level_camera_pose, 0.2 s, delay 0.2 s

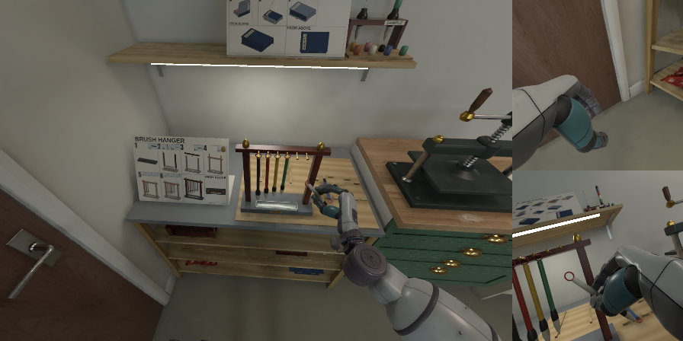R 219 537 433, -49 41 77, 58 -51 64, 7, tips 21 43 153, 30 71 154, 5 70 155. L -329 1173 73, -1 97 25, 97 7 -22, 40, tips 21 -27 153, 30 -88 154, 6 -88 155. Base. Camera 1537, 0 70 72, 100 0 0
R555634358451541577558449564007t500500500i500500500m500500500 L418793268499597525597507478040t500500500i500500500m500500500 B500500500

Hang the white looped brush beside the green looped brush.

R541627355469518593587467536000t500513496i500492497m500495498 L418793269499597525597507478040
